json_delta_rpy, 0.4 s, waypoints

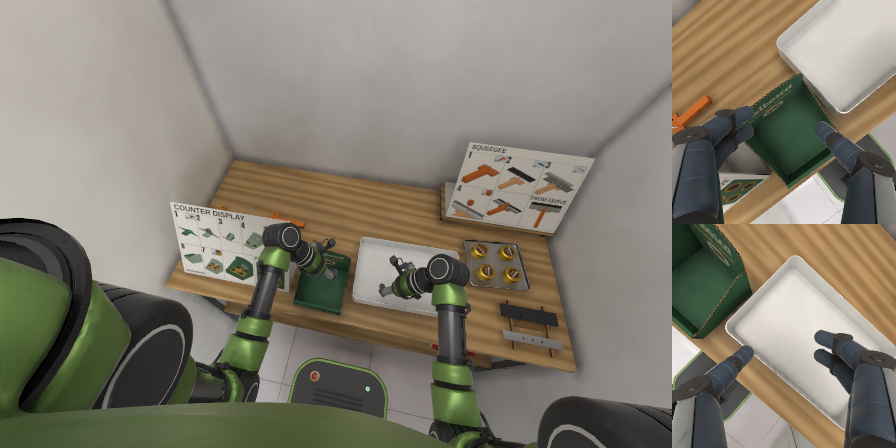R 437 -98 190, 43 21 -88, 72 -67 18, 66, tips 0 -42 146, 12 41 147, -12 41 147. L 448 120 200, 44 -20 -87, -67 -72 -18, 67, tips 0 42 145, 12 -41 147, -12 -41 147. Base. Head 12 58. Camera 100 14 1002, 52 11 -85, 21 -98 0

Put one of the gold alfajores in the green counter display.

{"right": {"position": {"x": 11.3, "y": -13.3, "z": 11.9}, "rotation": {"roll": 1.2, "pitch": -0.5, "yaw": -4.0}, "thumb": {"thumb_x": 0.0, "thumb_y": -0.3, "thumb_z": 0.0}, "index": {"index_x": 0.0, "index_y": 0.8, "index_z": -0.2}, "middle": {"middle_x": 0.0, "middle_y": 0.4, "middle_z": 0.0}}, "left": {"position": {"x": 2.1, "y": -0.3, "z": 2.0}, "rotation": {"roll": -0.7, "pitch": -0.1, "yaw": 0.4}, "grip": 0.54, "thumb": {"thumb_x": 0.0, "thumb_y": 0.3, "thumb_z": 0.0}, "index": {"index_x": 0.0, "index_y": -0.3, "index_z": 0.0}, "middle": {"middle_x": 0.0, "middle_y": -0.7, "middle_z": -0.2}}, "base": {"forward": -0.1, "left": 0.0, "turn_left": 0.0}}
